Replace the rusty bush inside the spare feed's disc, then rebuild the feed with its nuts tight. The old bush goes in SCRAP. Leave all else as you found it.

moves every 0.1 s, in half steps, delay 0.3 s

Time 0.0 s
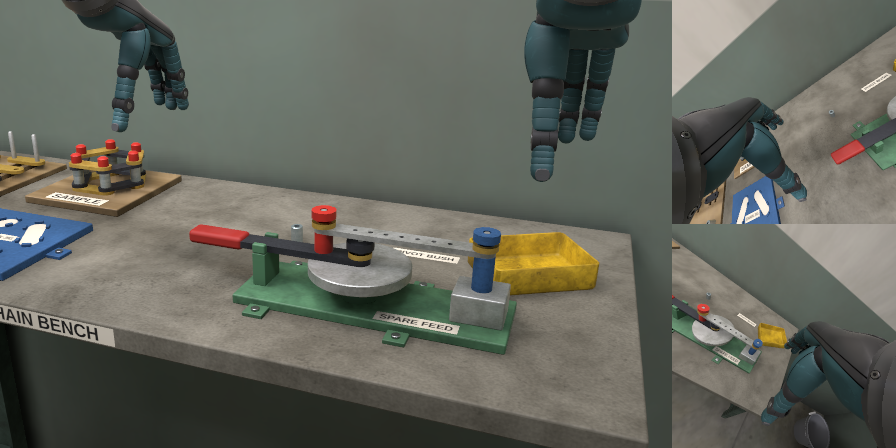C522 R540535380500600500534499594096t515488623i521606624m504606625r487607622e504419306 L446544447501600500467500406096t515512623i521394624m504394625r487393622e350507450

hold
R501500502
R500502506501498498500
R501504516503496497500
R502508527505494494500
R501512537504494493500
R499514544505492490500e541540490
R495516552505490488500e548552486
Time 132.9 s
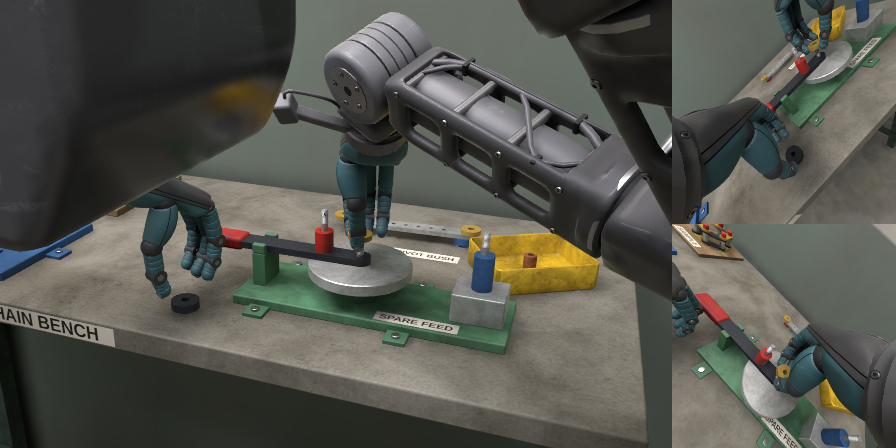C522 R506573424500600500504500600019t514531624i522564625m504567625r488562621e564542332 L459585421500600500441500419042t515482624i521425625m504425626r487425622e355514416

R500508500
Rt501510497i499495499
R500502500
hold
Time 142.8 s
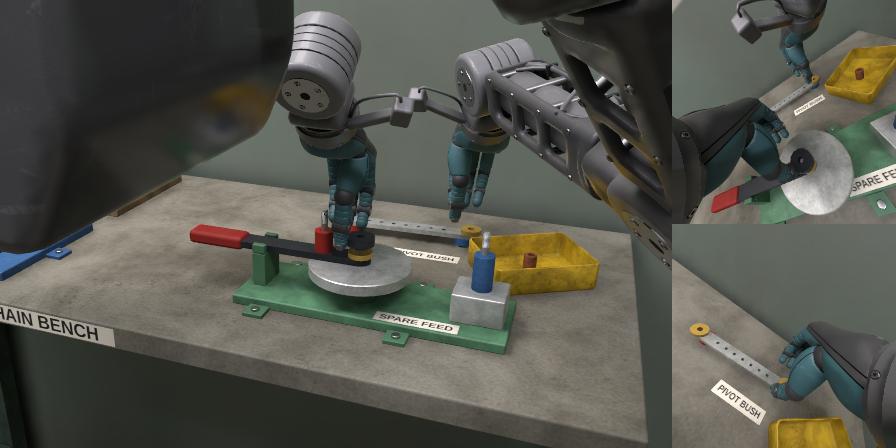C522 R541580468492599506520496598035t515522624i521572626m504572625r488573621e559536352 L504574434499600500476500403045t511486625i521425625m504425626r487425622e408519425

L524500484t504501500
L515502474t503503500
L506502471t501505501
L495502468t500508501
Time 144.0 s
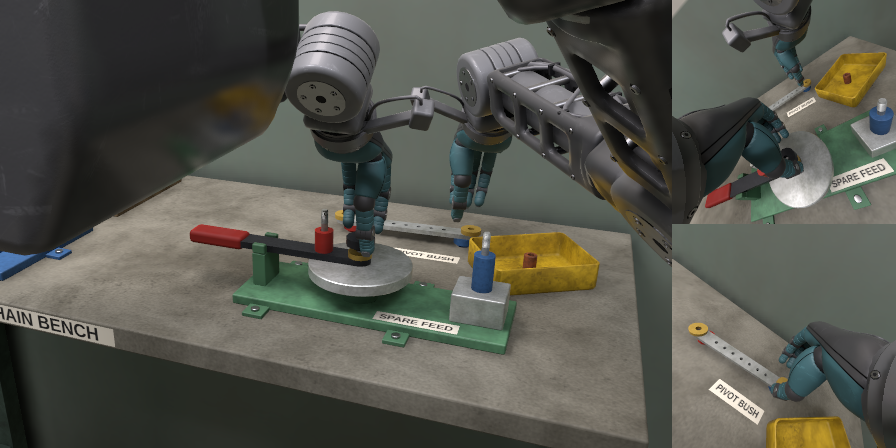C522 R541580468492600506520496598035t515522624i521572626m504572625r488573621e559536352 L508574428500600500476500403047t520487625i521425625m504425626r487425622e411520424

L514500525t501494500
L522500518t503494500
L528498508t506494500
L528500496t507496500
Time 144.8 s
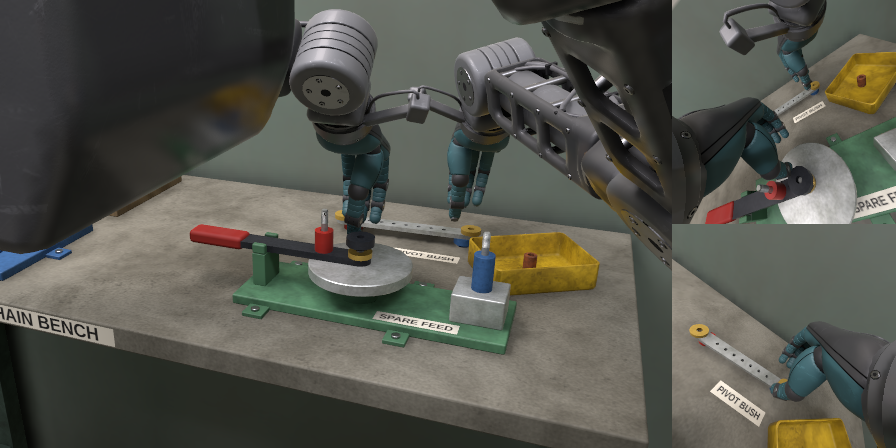C522 R541580468492599506520496598035t515522624i521572626m504572625r488573621e559536352 L508574437499600500476500403039t508479623i521425625m504425626r487425622e412519424

L485506465t502511502
L474508475t498513501
L467506487t494513501
L465504502t492509500
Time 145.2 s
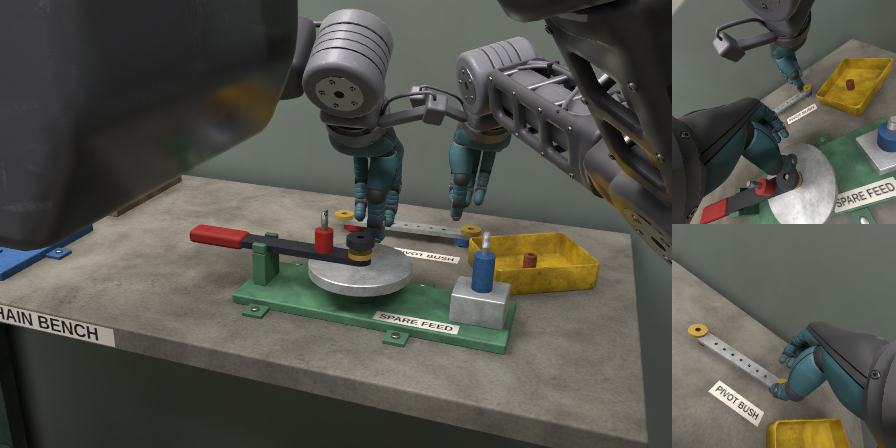C522 R541580468492599506520495598035t515522624i521572626m504572625r488573621e559536352 L512573432500600500476500403032t520472624i521425625m504425626r487425622e415519424

L469502516t490504500
L480502525t490498500
L491502532t492494500
L504500532t496491499
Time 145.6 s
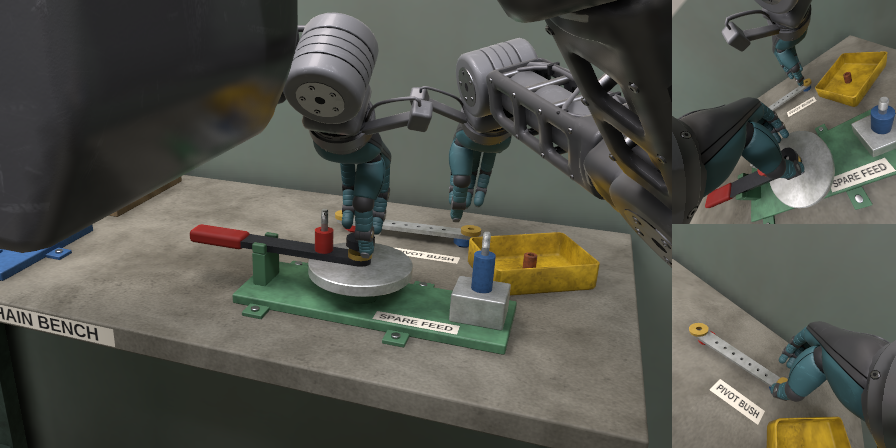C522 R541580468492599506520496598035t515522624i521572626m504572625r488573621e559536352 L507574429500600500476500403048t522488625i521425625m504425626r487425622e411520424

L513500528t500490499
L522498518t503490500
L528500508t505493500e525494499
L530500495t507495500e529494498
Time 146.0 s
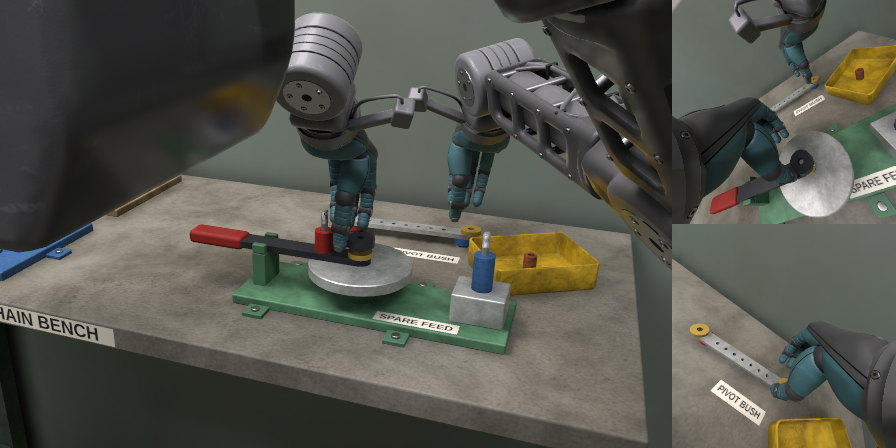C522 R541580468492599506520496598035t515522624i521572626m504572625r488573621e559536352 L505574434500600500476500403048t509488624i521425625m504425626r487425622e408519425

L524502484t506499500
L515502473t506503501
L505502467t504505501
L494504466t502508502
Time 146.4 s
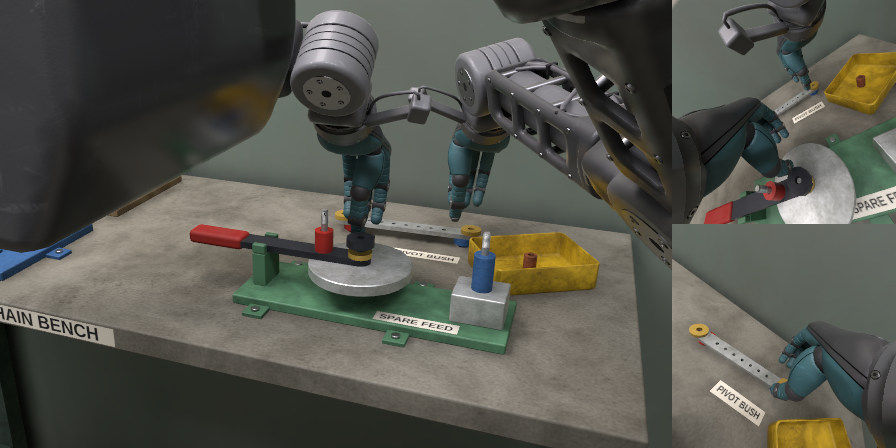C522 R541580468492599506520496598035t515522624i521572626m504572625r488573621e559536352 L509574437500600500476500403036t510477624i521425625m504425626r487425622e412518425

L484506467t500512502
L474506475t497514502
L466508485t493516501
L465506500t490513501
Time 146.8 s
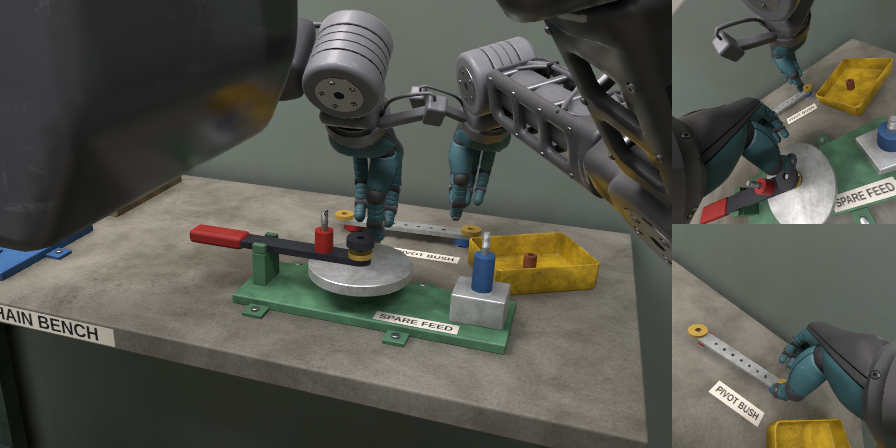C522 R541580468492599506520495598035t515522624i521572626m504572625r488573621e559536352 L512573432500600500476500403031t520471623i521425625m504425626r487425622e415519424

L467504516t488506500
L479502527t490499499
L492500530t495496499
L505500530t498494499e500488506
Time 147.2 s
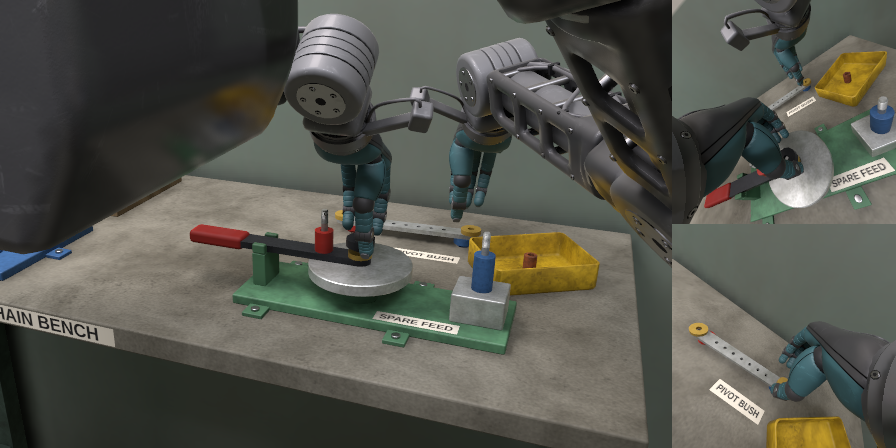C522 R541580468492599506520496598035t515522624i521572626m504572625r488573621e559536352 L507574428500600500476500403048t520488625i521425625m504425626r487425622e411520424

L514500525t501494500
L522500518t504492500
L528500508t505493500
L528500496t506495500
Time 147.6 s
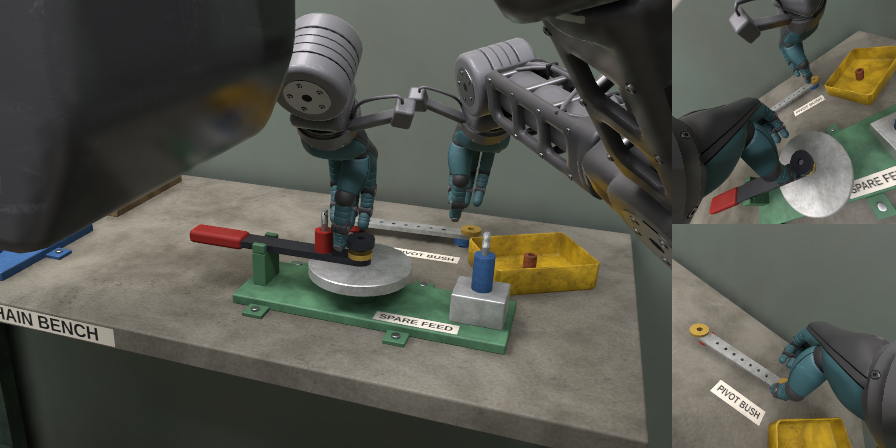C522 R541580468492599506520496598035t515522624i521572626m504572625r488573621e559536352 L505574434500600500476500403048t509488624i521425625m504425626r487425622e408519425

L526500484t508498501
L519500473t508501501
L509502466t507505501
L495504462t505508501
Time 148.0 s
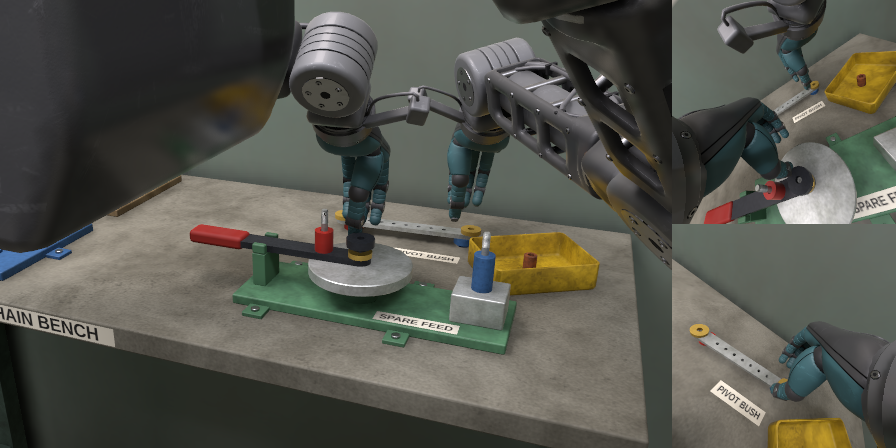C522 R541580468492599506520496598035t515522624i521572626m504572625r488573621e559536352 L509574437500600500476500403037t509478623i521425625m504425626r487425622e412518425

L483506463t502510502
L471506467t498512502
L465506475t493512501
L473504487t491509500
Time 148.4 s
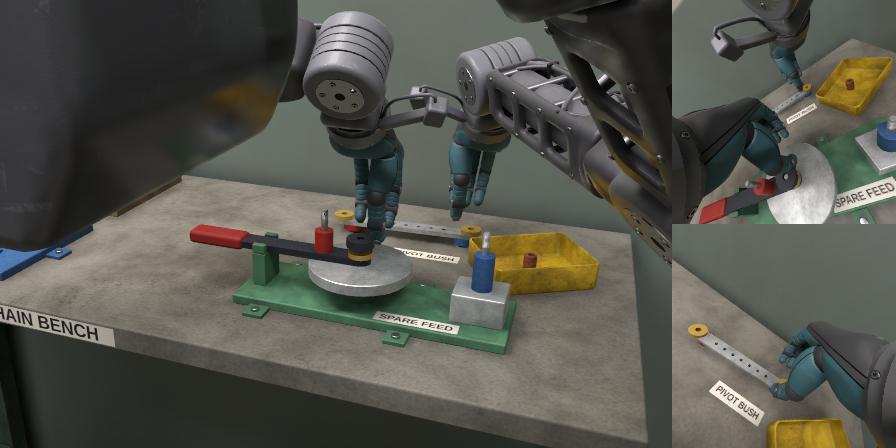C522 R541580468492599506520496598035t515522624i521572626m504572625r488573621e559536352 L512574432500600500476500403032t520472623i521425625m504425626r487425622e415519423

Lt493503500e491494505
Lt498497500
Lt500495500
hold
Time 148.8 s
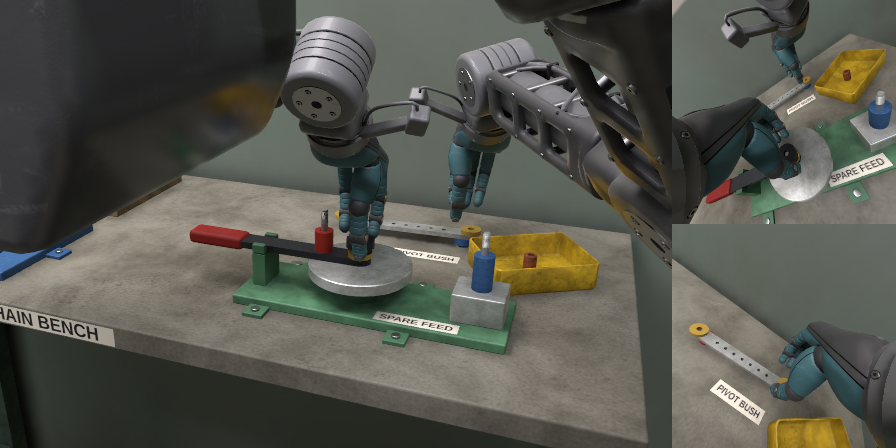C522 R541580468492599506520496598035t515522624i521572626m504572625r488573621e559536352 L507574427500600500477500403045t517485625i521425625m504425626r487425622e411521423

L501500502t500497499
L503498510t500497499
L498498515t500496499
L489498520
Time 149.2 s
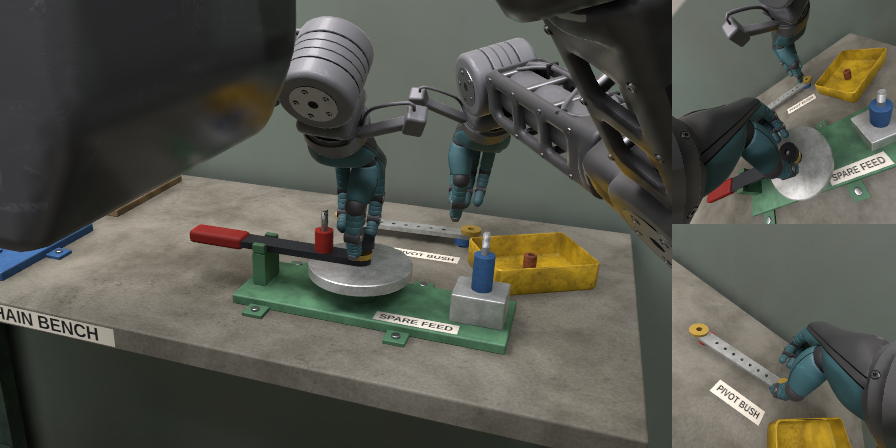C522 R541580468492599506520496598035t515522624i521572626m504572625r488573621e559536352 L507574427500600500476500403043t515483625i521425625m504425626r487425622e411520424

L485498526t500493500
L487498533t500491500
L498498536t501489499
L510500534t502488499
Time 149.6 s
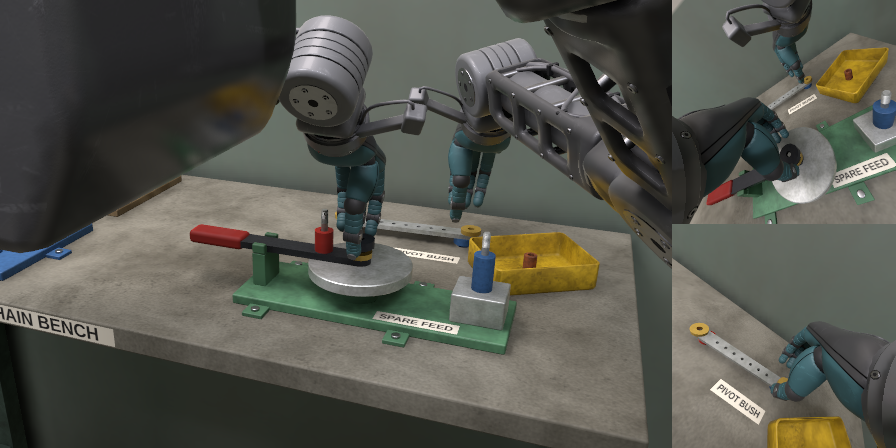C522 R541580468492600506520496598035t515522624i521572626m504572625r488573621e559536352 L506574428500600500476500403046t515486624i521425625m504425626r487425622e410520424

L521498527t504488499
L529498514t505492499
L530498501t506496500
L524502491t503500500
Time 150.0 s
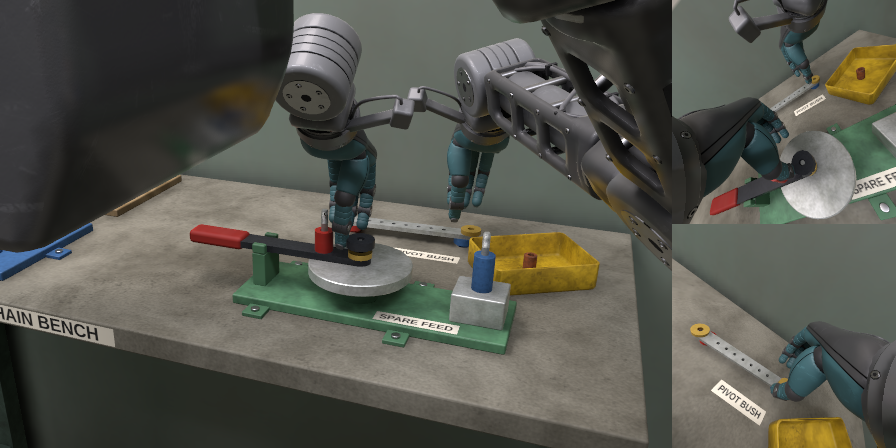C522 R540580468492599506520496598035t515522624i521572626m504572625r488573621e559536352 L505575435499600500476500403041t511481624i521425625m504425626r487425622e408519425

L518500482t502503501
L511502474t499506501e516500497
L501502470t499508501
L490504467t498511501
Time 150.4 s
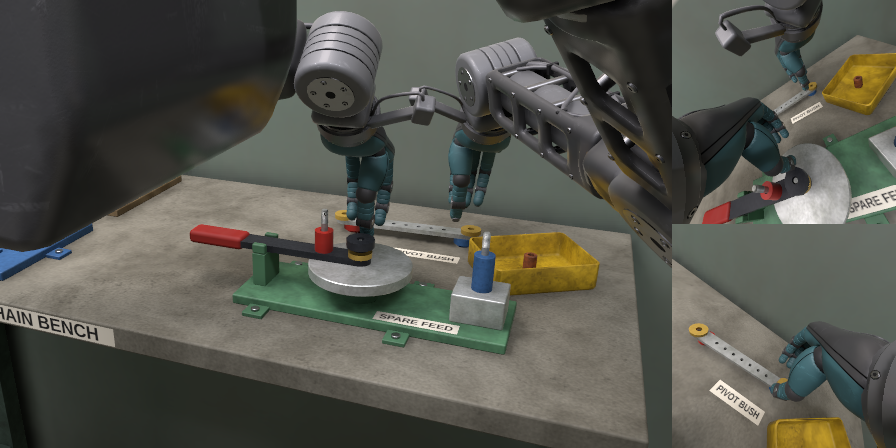C522 R541580468492600506520496598035t515522624i521572626m504572625r488573621e559536352 L510574436500600500476500403033t517473623i521425625m504425626r487425622e413519424

L479504471t497513502
L468506478t493516502
L463506495t490516501
L463506509t488511500
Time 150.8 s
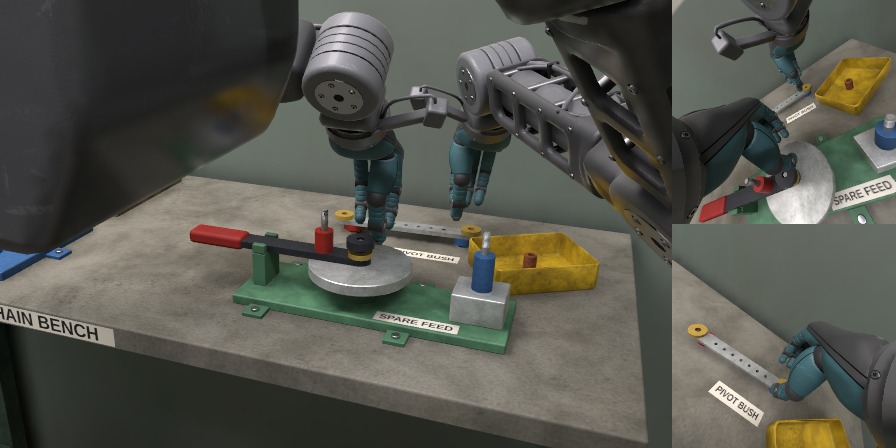C522 R541580468492600506520495598035t515522624i521572626m504572625r488573621e559536352 L512574431501600500476500403030t521471623i521425625m504425626r487425622e415519424

L473502523t490502499
L488500529t495497500
L500500529t501493500
L509500529t504493500
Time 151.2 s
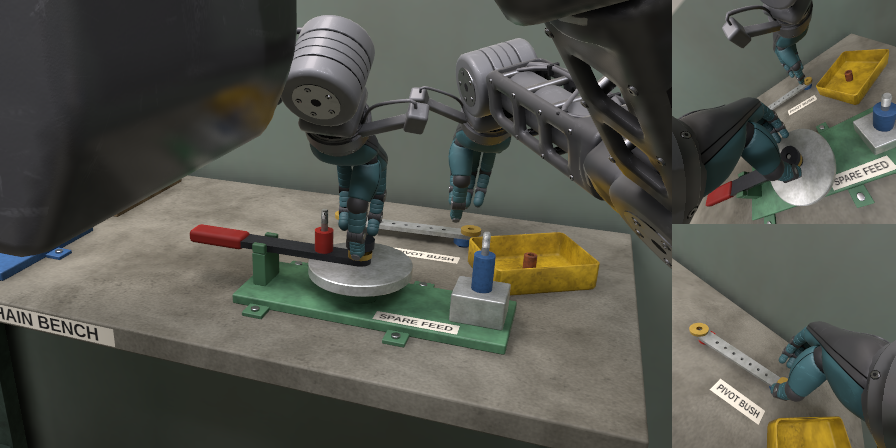C522 R541580468492599506520496598035t515522624i521572626m504572625r488573621e559536352 L506574429500600500477500403049t515489625i521425625m504425626r487425622e410520424

L518500524t506492500
L526498517t507491500e523492499
L532498503t508492500e529492498
L530500489t508496500
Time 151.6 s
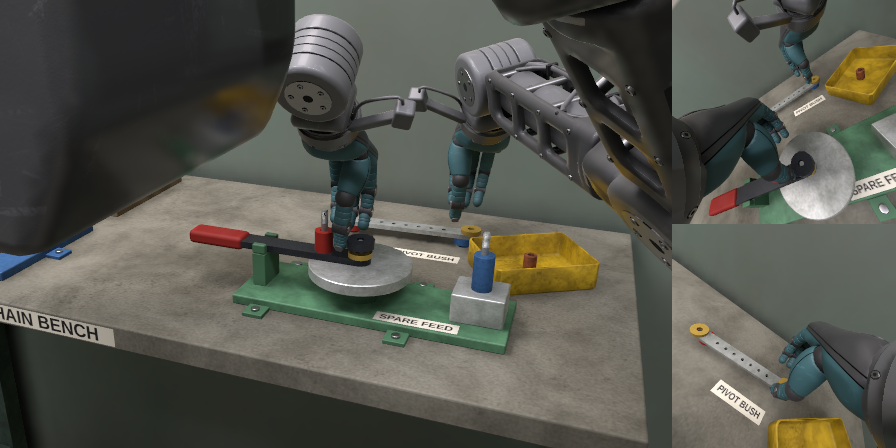C522 R541580468492599506520496598035t515522624i521572626m504572625r488573621e559536352 L505575434499600500476500403047t509487624i521425625m504425626r487425622e408519425

L524502476t507500500
L512502469t503503500
L500502466t502506501
L490504466t500508501
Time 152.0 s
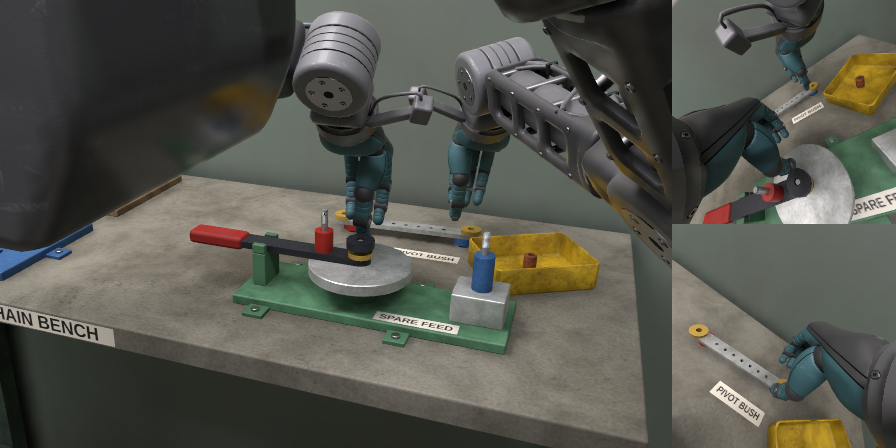C522 R541580468492599506520495598035t515522624i521572626m504572625r488573621e559536352 L509574437500600500476500403036t514476624i521425625m504425626r487425622e413518424

L479504471t497510502
L470506482t494512502
L467506495t491512501
L467506508t489508500
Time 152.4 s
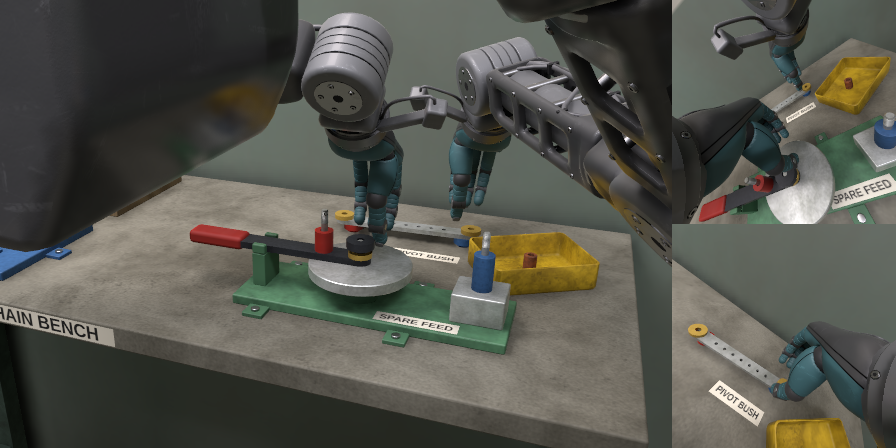C522 R541580468492600506520496598035t515522624i521572626m504572625r488573621e559536352 L512574431500600500476500403032t522472623i521425625m504425626r487425622e415519423

L473502523t488502500
L484500530t490496500
L498498534t495494500e494488508
L509500529t499493499
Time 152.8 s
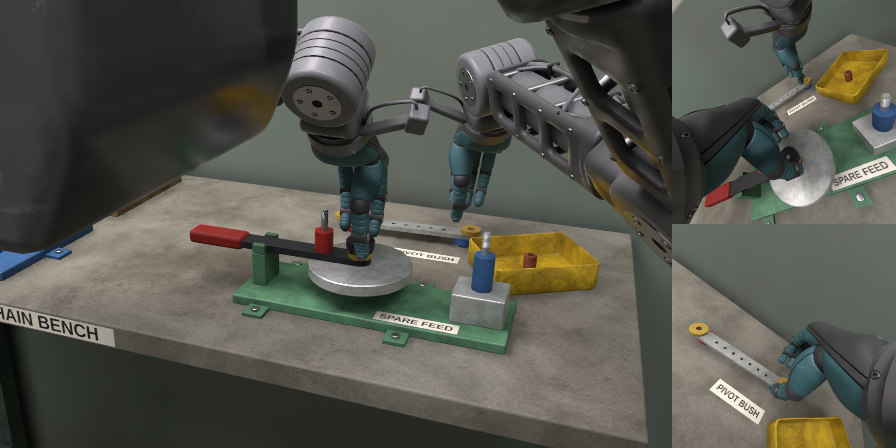C522 R541580468492599506520496598035t515522624i521572626m504572625r488573621e559536352 L507575429500600500476500403048t519489625i521425625m504425626r487425622e410520424

L519500521t502493499
L525500513t504494500
L530498501t506496500
L526500490t507498501
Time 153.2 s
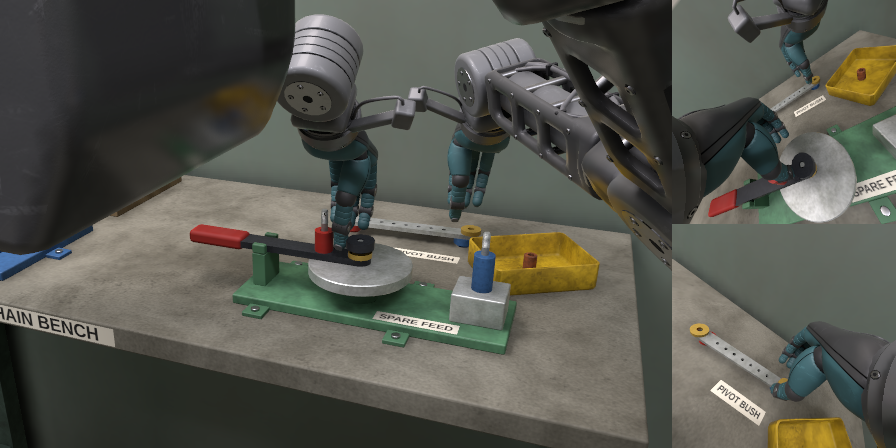C522 R541580468492599506520496598035t515522624i521572626m504572625r488573621e559536352 L505575435500600500476500403045t508485624i521425625m504425626r487425622e408519425

L522502477t508501501
L514502469t508504501
L504504463t506507501
L491504463t504510501
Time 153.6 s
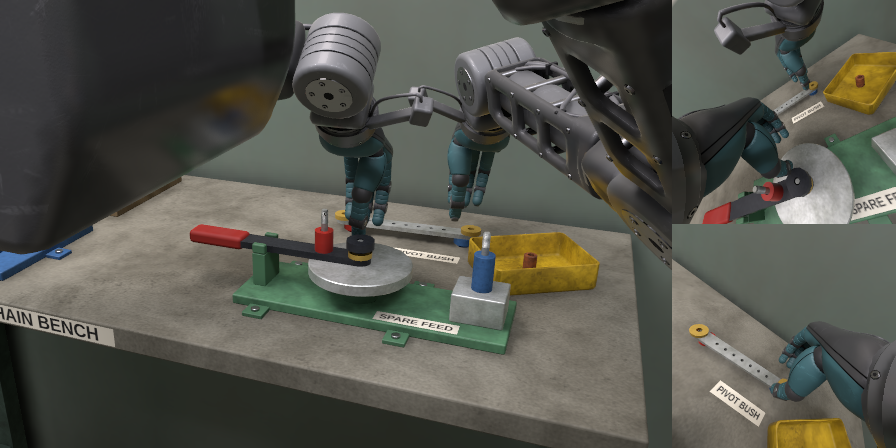C522 R541580468492599506520496598035t515522624i521572626m504572625r488573621e559536352 L510574436500600500476500403036t510476623i521425625m504425626r487425622e413518424

L478506469t500512502
L469506480t496514502e478500504
L465506494t492513501e475496508
L466506506t490512501
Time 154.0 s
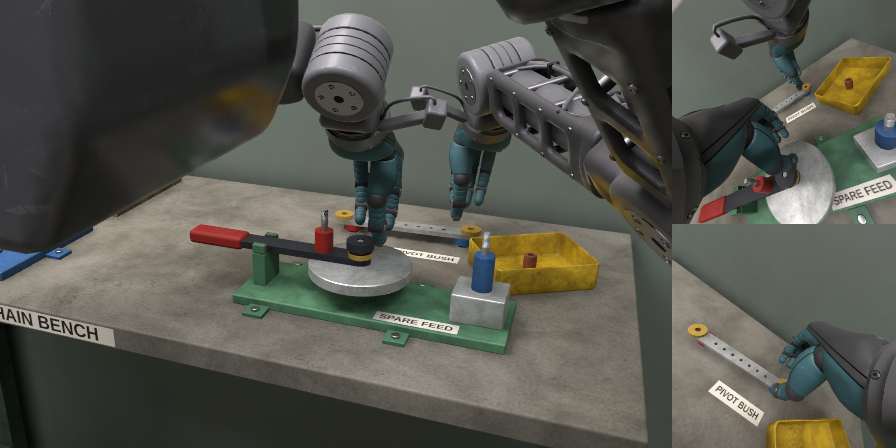C522 R541580468492599506520495598035t515522624i521572626m504572625r488573621e559536352 L512574432500600500476500403032t520472623i521425625m504425626r487425622e415520423

L468506518t485508500
L481502529t487499499
L499498532t492495499
L511498528t497494499
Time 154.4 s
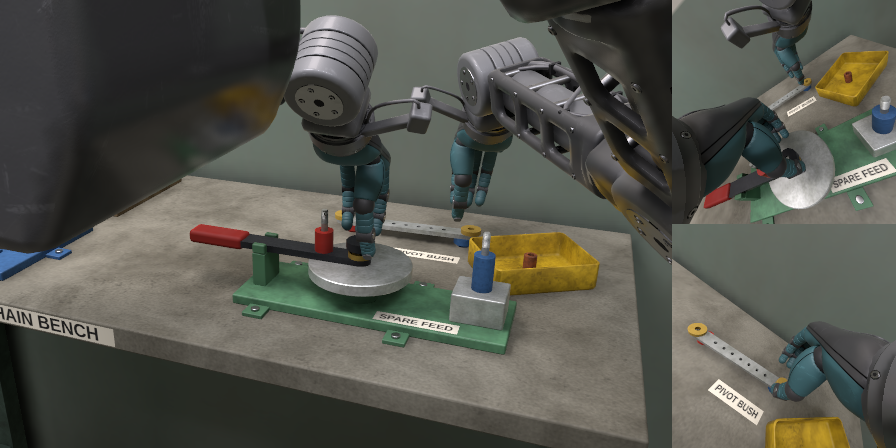C522 R541580468492600506520496598035t515522624i521572626m504572625r488573621e559536352 L508574429501600500476500403045t525485625i521425625m504425626r487425622e411519424

L517500522t501493500
L526500515t504493500
L528500502t505494500
L528500489t508495501
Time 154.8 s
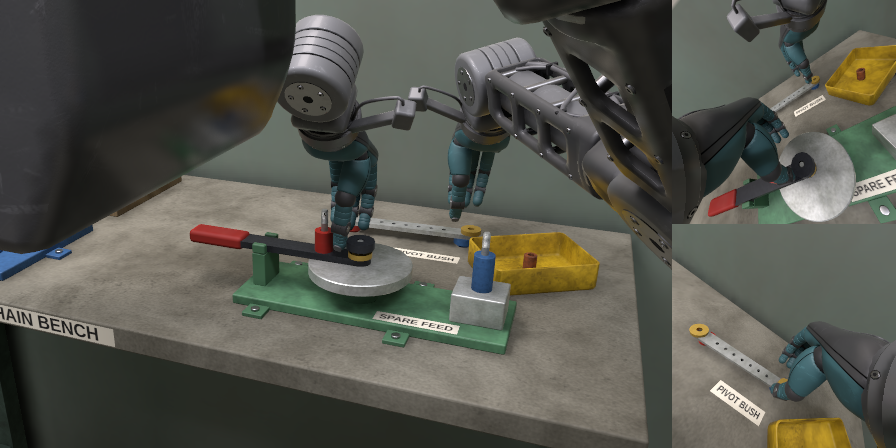C522 R541580468492599506520496598035t515522624i521572626m504572625r488573621e559536352 L505575435500600500476500403048t507488624i521425625m504425626r487425622e408519425

L520502477t508499501
L513502467t508503501
L502504464t505506501e508502498
L490504461t503510502
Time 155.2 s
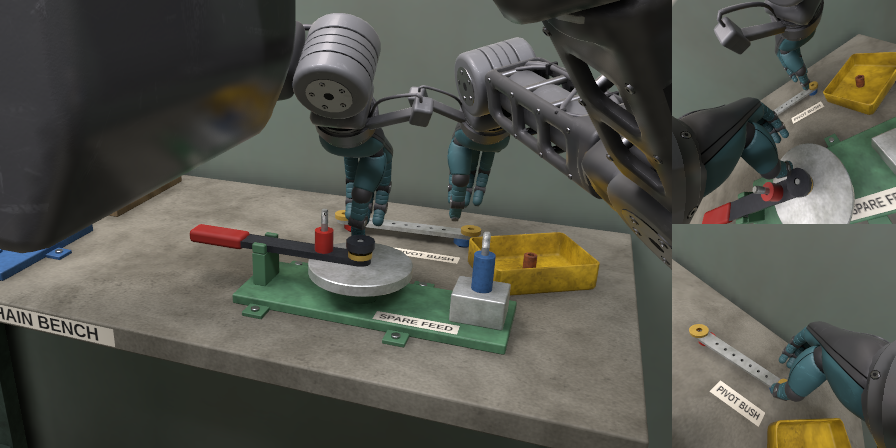C522 R541580468492599506520496598035t515522624i521572626m504572625r488573621e559536352 L510575437500600500476500403036t509476623i521425625m504425626r487425622e413519424

L476506463t500514502
L466506471t496515502
L466508479t491516501
L479504492t490508500
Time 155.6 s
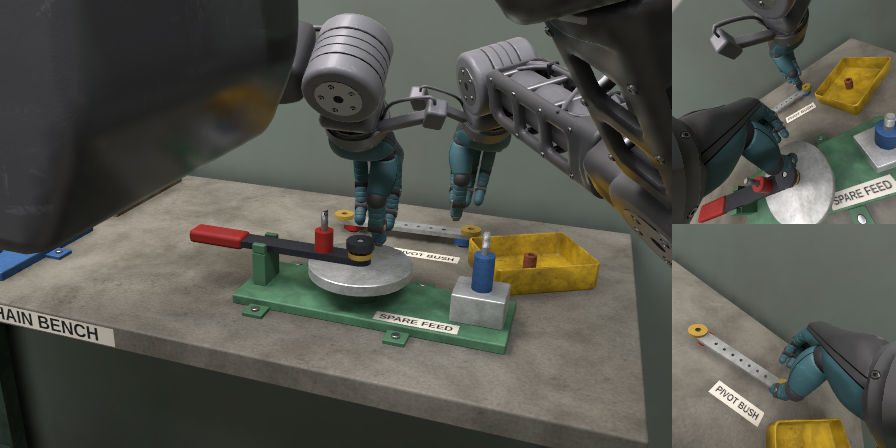C522 R541580468492599506520495598035t515522624i521572626m504572625r488573621e559536352 L512574432500600500476500403031t520471623i521425625m504425626r487425622e415519424

Lt496499500
Lt499494500
hold
hold
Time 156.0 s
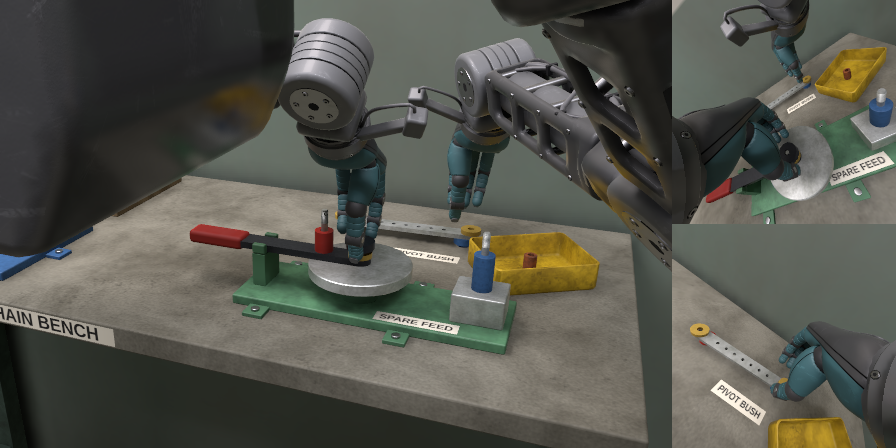C522 R541580468492599506520496598035t515522624i521572626m504572625r488573621e559536352 L507575427500600500476500403046t517486625i521425625m504425626r487425622e411520424

L498498494
L497496489i500506500m500507500r500507500
L497498490i500512500m500513500r500513500
Li500512500
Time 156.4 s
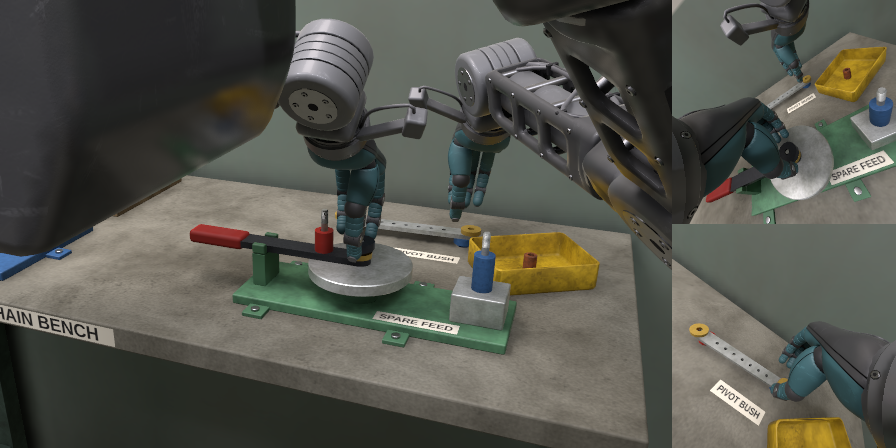C522 R541580468492599506520496598035t515522624i521572626m504572625r488573621e559536352 L507575427500600500476500403042t515482625i521425625m504425626r487425622e411520424

Lt501489498i499503499m500501498r500504499
Lt502476495i499507497m500501498r500501499
Lt503467489i499513494m500504496
Lt503473491m500505498
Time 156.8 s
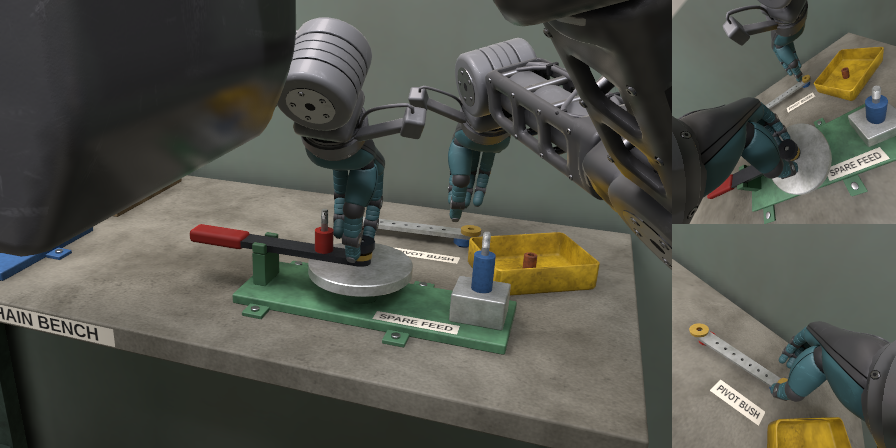C522 R541580468492599506520496598035t515522624i521572626m504572625r488573621e559536352 L506574425500600500476500403031t515481625i522434626m504436626r487436622e411521424

Lt503474491i499517494m500506498
Lt504472490i499519494
Lt504472489m501506498
Lt505468488i499522493m501510497r500504500
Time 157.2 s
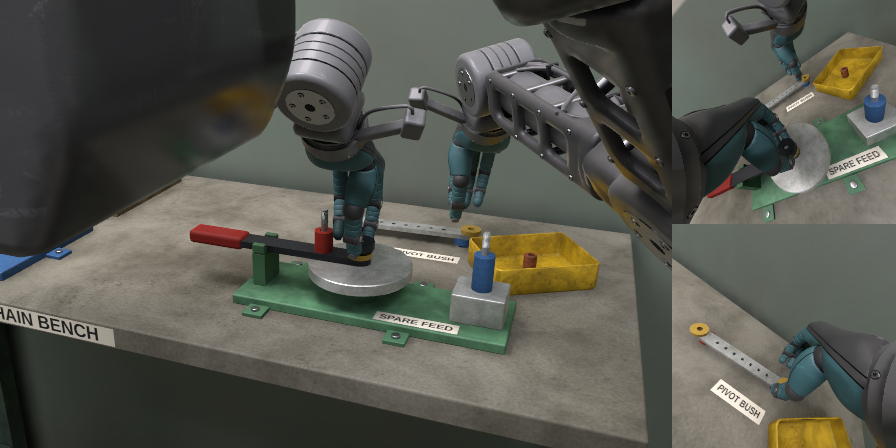C522 R541580468492599506520496598035t515522624i521572626m504572625r488573621e559536352 L506575425500600500476500403022t515472623i521433625m504436624r487436621e411521424

hold
L501498502500510500500
L501500502500532500500t505468487r501504499
L500500500500548500500e462476518
L500500500500554500500r500504499
L500500500498556501500
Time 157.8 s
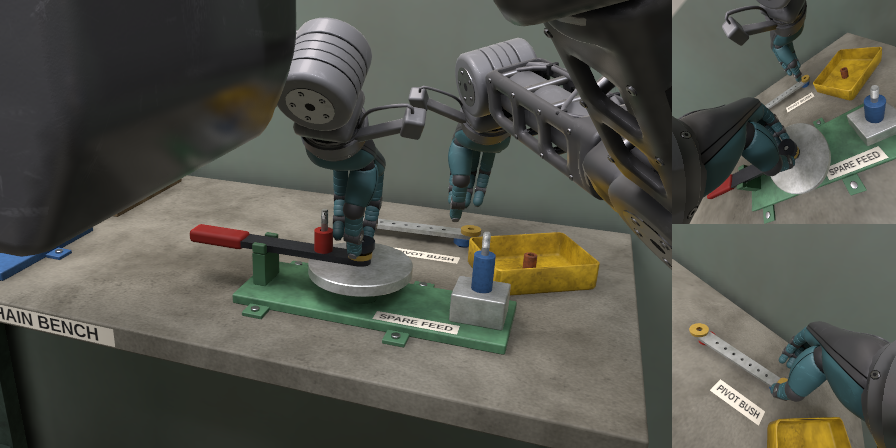C522 R541580468492599506520496598035t515522624i521572626m504572625r488573621e559536352 L506574425500600500474500403022t514472624i520434625m504437624r487440621e411520424

L502500499498556501500t499468487m500506497r499500500
L501500498499544498500r500497501
L503500497499524498500t497469487i501523491
hold
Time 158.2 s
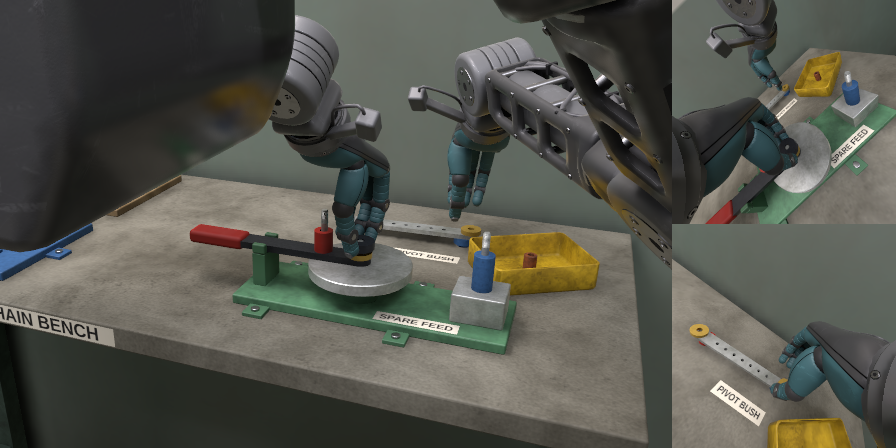C522 R541580468492599506520496598035t515522624i521572626m504572625r488573621e559536352 L506574425499600500443500418020t520471624i519433625m504439624r488444620e403516427

Lt495470487r500501500
hold
L502500499500500500500
hold
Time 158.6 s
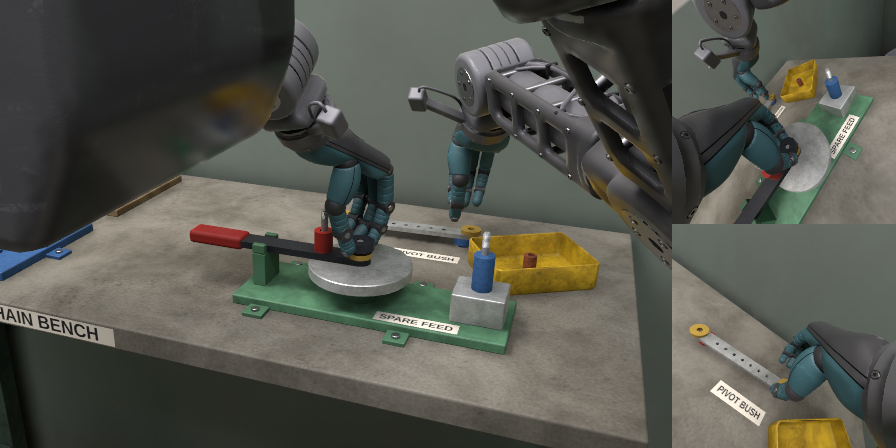C522 R541580468492599506520496598035t515522624i521572626m504572625r488573621e559536352 L506574426500600500428500431020t520471624i519433625m503440624r488441621e399514428

Lt495470488r500498500
hold
hold
L500500500r500503499
hold
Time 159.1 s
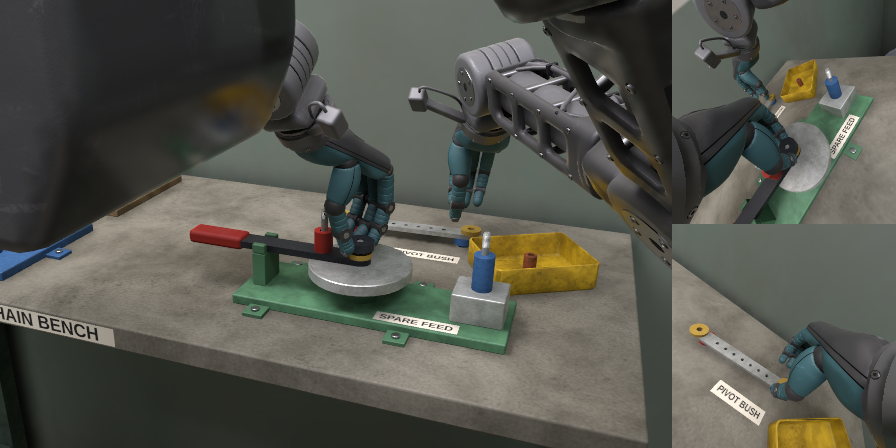C522 R541580468492599506520496598035t515522624i521572626m504572625r488573621e559536352 L506574426500600500428500431020t518471624i519433625m503439624r488442621e399514428

hold
Lt497471489r500499500
L502500499t498486496i501511497m501503499r500499500
L503500497t500501500i500499500m500499500
